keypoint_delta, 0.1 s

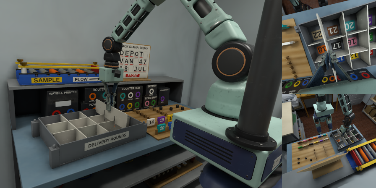R -124 262 809, 1 100 0, -74 0 -67, 3. Base. Camera 1171, 2 23 97, 100 -9 0

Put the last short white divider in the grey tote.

R501500500494499497501499503 B500500500
